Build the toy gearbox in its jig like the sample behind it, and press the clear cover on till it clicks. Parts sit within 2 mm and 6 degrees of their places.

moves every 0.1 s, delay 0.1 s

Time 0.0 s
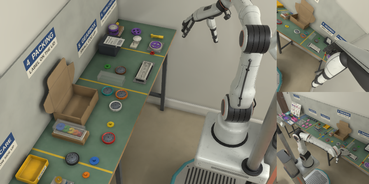C546 R580770610501600500406501533136t521485675i530648677m506649678r482650673l460647646e607690503

hold
Ri499500500m500497500
Ri497500500m500473498r500485502l500497502
Ri494500500m501437479r501441491l502469509
Ri493500499m502423446r502416458l509424494
Rm503444439r503429424l511413454
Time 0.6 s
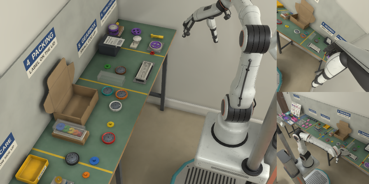C546 R580770610501600500406501533119t521485675i525648677m506601667r483609671l461627653e607690503

Rm502476456r501467433l506445432
Rm501495483r501494464l502484451
Rm500498491l499502479
Rm500500493r501500498l501502495
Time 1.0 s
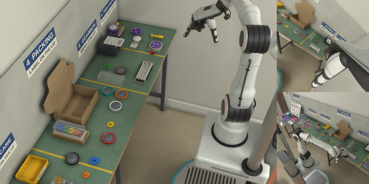C546 R580770610501600500406501533097t521484675i522643678m509562612r485557595l469554590e607690502

Rl501501496 B503496500
Rl501500497 B510487500
R499500501 B519474500
B527463500
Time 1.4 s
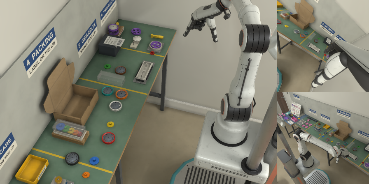C546 R579769614500600501406500533097t521484675i522643678m509562605r486557594l470555585e605690509

B532457500
B533456499
B530459499
B524466500
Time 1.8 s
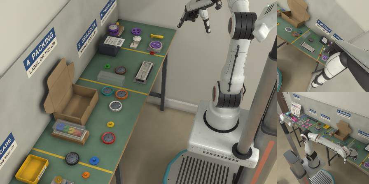C546 R572770637501600500406501533097t521484675i522643678m509562605r486557594l470555585e598690531

B517477500
B507490500
hold
hold
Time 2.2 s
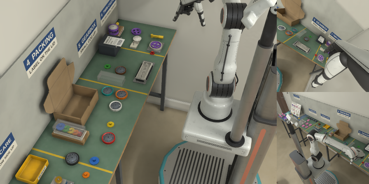C546 R569770647501600499406501533097t521484675i522643678m509562605r486557594l470555585e596690538

hold
hold
hold
hold
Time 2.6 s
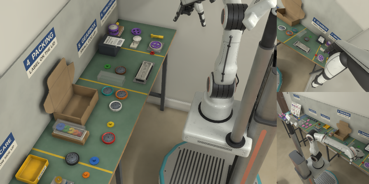C546 R570770646501600500406501533097t521484675i522643678m509562605r486557594l470555585e596690538

hold
R500502499
R500507499e500508500
R500513500e500515500
R500518500e500520500
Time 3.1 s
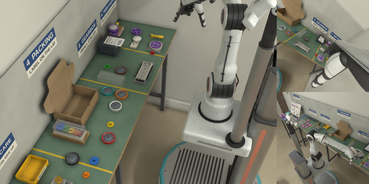C546 R570773646501600500406501533097t521484675i522643678m509562605r486557594l470555585e596694538

R499522499e500520500
R499526499e500521501
R500524499e500521501
R500521499e500521500
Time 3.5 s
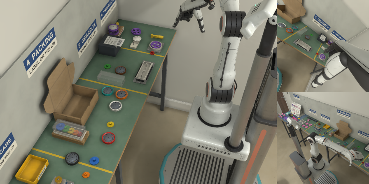C546 R569782646501600500406501533097t521484675i522643678m509562605r486557594l470555585e596703539

R500520499e500521500
R500520500e500521500
R500521500e500521500
R500519500e500521500
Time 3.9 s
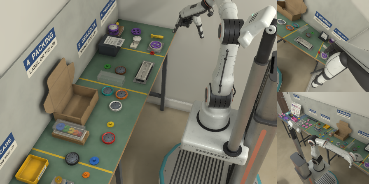C546 R570792646501600500406501533097t521484675i522643678m509562605r486557594l470555585e596712539

R500519499e500521500
R500520499e500521500
R499520499e500521500
R499520500e500521500
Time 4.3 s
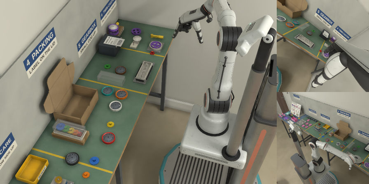C546 R570801646501600500406501533097t521484675i522643678m509562605r486557594l470555585e596721539

R500521500e500521500
R500521499e500521500
R500521499e500521500
R500519499e500521500
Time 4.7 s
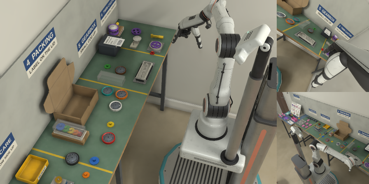C546 R570810646501600500406501533097t521484675i522643678m509562605r486557594l470555585e596730539

R500516500e500521499
R500510500e500517499
hold
hold
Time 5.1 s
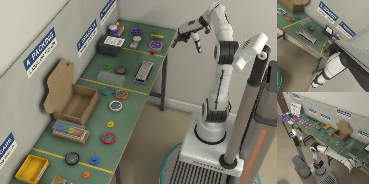C546 R570816646501600500406501533097t521484675i522643678m509562605r486557594l470555585e596737538

hold
hold
hold
R498501500t500501501i499500500
R497502500501499500500t500507501i499495500
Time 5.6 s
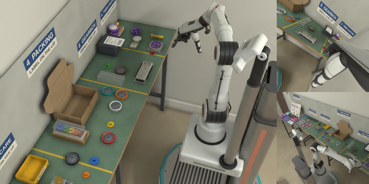C546 R570816646501600500406501533097t521484675i522643678m509562605r486557594l470555585e596737538

R495502501502499500500t500511501i500490500
R494501502t500514501i500489500
R493502503502500500500i500490500
R492503504502499500500i500489500
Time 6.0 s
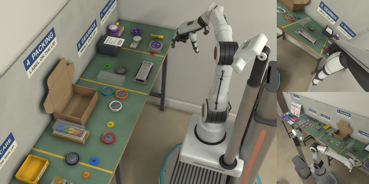C546 R567817647501600502405500532077t522498679i521632678m509562605r486557594l470555585e596737538

R490503503t500503498i500489500
R489504504501499500500t500509500i500490500
R488504505502500500500t500512500i500489498
R488504506502500500500t500512500i500489492
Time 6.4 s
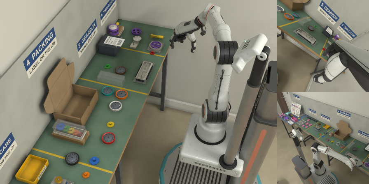C546 R563819649501600504405500531063t522506677i521618678m509562605r486557594l470555585e596737540

R487504505502499500500t500510500i501488485
R486505506502499500500t500509499i502489481
R485505506t500510493i502490487
R485505507502500500500t500511485i502490493
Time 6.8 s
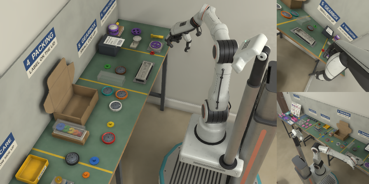C546 R557821652502600506405500530041t522519676i523601660m509562605r486557594l470555585e595737543

R484505507503499500500t500509483i500498498
R484505507t501506485i501496499
R484505507502500501500t502509491i500498500
R484505507502500501500t501505499i500499500
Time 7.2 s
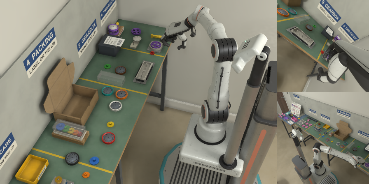C546 R550823656502600508404499529026t523531657i524595656m509562605r486557594l470555585e594738546

R484506507502499501500t500504501i501495498m500500498r500501498l501501498
R483506508502499500500t500498499i500499500m500500501r500500499l501500500
R483506507502499500500t500500498m500500501
R483505507t500502498r500500501l500500501
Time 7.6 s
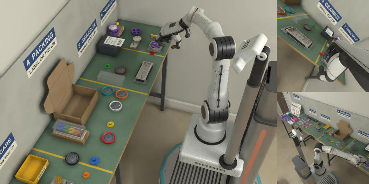C546 R543826660502599510404499528021t523535656i525592656m509561605r486557593l470555584e592738550

R485506507502500501500t501504499i500498500
R485505507503500501500t501511497i501490497m500500497r500501497l500501498
R485506507502499500500t501503500i499500500m500501500r500500501l501500500
R485505507502499500500t500504499i500498499m500500499r500500499l501500500
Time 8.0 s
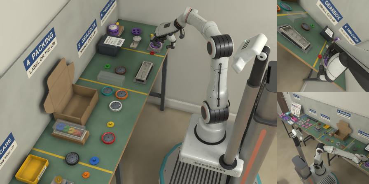C546 R536829663502599512404498527012t524542653i525588655m509561604r486557592l470556583e591739554

R485505506t500498502i499505502m500500502r500500502l500499501
R486505505502500501500m500500501
R487505505502499501500t500498501
R489505505502499500500i500501500
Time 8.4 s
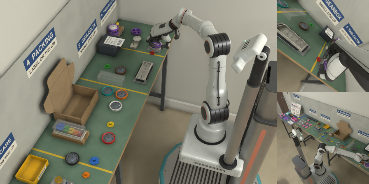C546 R530831666501599514404498526015t524541655i524592657m509562605r486557594l469555584e589740558

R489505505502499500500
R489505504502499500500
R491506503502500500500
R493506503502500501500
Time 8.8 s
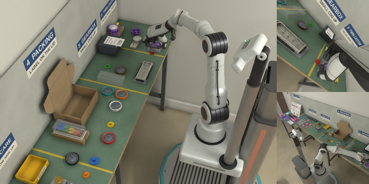C546 R525834669502599517403498525016t524540655i524593657m509562605r486557594l469555584e587741560

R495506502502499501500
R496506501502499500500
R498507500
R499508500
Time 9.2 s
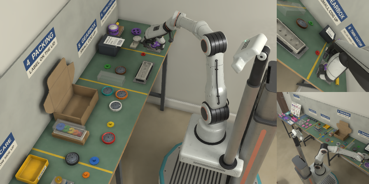C546 R522837670501598519403497524016t524540655i524593657m509562605r486557594l469555584e586742562

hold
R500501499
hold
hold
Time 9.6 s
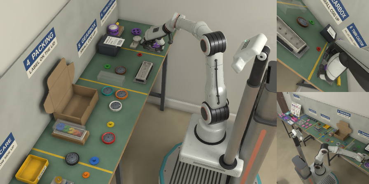C546 R522839670501598519403497524016t524540655i524593657m509562605r486557594l469555584e586742562

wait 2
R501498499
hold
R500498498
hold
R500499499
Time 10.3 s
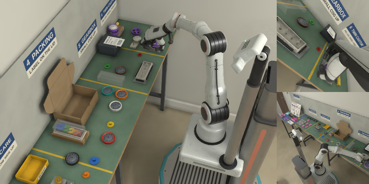C546 R522838670501598519403497524016t524540655i524593657m509562605r486557594l469555584e586742562

hold
R501497500
R501493499
R496492499499497500500
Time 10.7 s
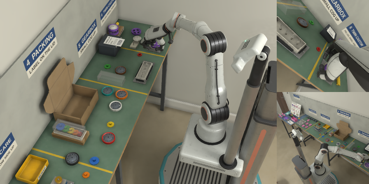C546 R523837670501598519403497524016t524540655i524593657m509562605r486557594l469555584e586742561

R489493498496491501500
R482496497494487500500
R477496496494486500500
R473498495493485501500
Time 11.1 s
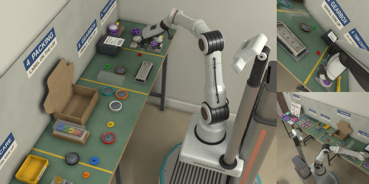C546 R515835668499599512400498508016t524540655i524593657m509562605r486557594l469555584e583745569

R473500495493485501500
R475502496493486501500
R479504496493486501500
R486506497495489501500
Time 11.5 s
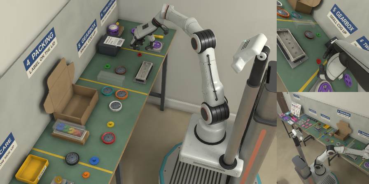C546 R504836666496600501401497486016t524540655i524593657m509562605r486557594l469555584e576753581

R494507499
R499505499
hold
hold
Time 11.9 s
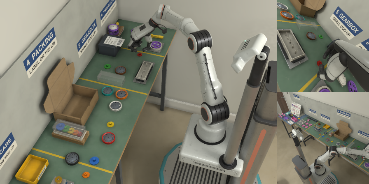C546 R502839666496600499402496481016t524540655i524593657m509562605r486557594l469555584e575755584

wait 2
R501500499
R502501499
R503503499
R503503498
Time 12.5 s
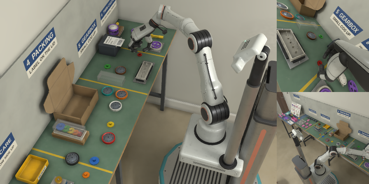C546 R503840666496600499402496482016t524540655i524593657m509562605r486557594l469555584e575755584

R502504498
R501504499
R500505499
R500504499
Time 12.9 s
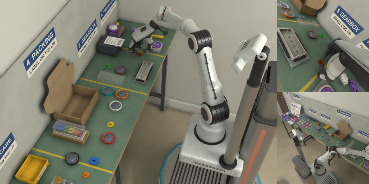C546 R503842666496600499402496482016t524540655i524593657m509562605r486557594l469555584e575755584

R500504499
R499504500
R498504500
R498503501
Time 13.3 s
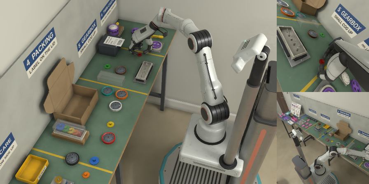C546 R503844666496600499402496482016t524540655i524593657m509562605r486557594l469555584e575756585

R498502501
R498503500
R498503500
R500499499
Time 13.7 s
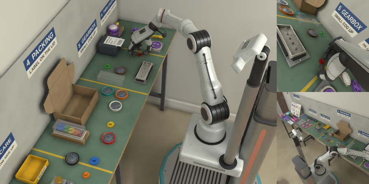C546 R502846666496600499402496482016t524540654i524593657m509562605r486557594l469555584e574757585

hold
hold
R501499499
hold
hold
